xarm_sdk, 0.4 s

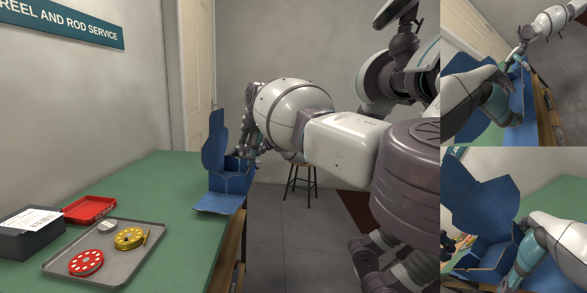R 660 -83 860, 8 92 -39, 100 -9 0, 119, tips 22 -25 145, 30 140 147, 6 141 147. L 599 98 960, 15 3 -99, -31 95 -1, 59, tips 21 -18 153, 30 -97 155, 6 -98 154. Base. Camera 518 856 1211, 23 -94 -27, -97 -23 -1
right.set_servo_cartesian([660.2, -82.7, 860.3, 179.7, -66.9, 85.2])
right.set_gripper_position(850)
right.move_thumb(22.1, -24.8, 145.2)
right.move_index(29.6, 139.9, 147.0)
right.move_middle(5.6, 141.4, 146.8)
left.set_servo_cartesian([599.3, 97.5, 959.9, -179.2, 8.7, -161.7])
left.set_gripper_position(421)
left.move_thumb(21.5, -17.8, 153.4)
left.move_index(29.9, -96.5, 154.6)
left.move_middle(5.7, -97.7, 154.4)
base.move(0.0, 0.0, 0.0)

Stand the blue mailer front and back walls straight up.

right.set_servo_cartesian([673.3, -82.9, 859.6, 179.9, -66.9, 88.4])
right.move_thumb(21.6, -23.7, 145.5)
right.move_index(30.0, 139.6, 147.1)
right.move_middle(5.7, 142.1, 147.0)
left.set_servo_cartesian([561.8, 172.6, 950.1, -179.6, 18.6, -171.8])
left.set_gripper_position(395)
left.move_thumb(21.4, -19.7, 153.3)
left.move_index(29.9, -94.9, 153.9)
left.move_middle(5.7, -96.0, 154.4)
base.move(0.1, -0.1, 0.0)
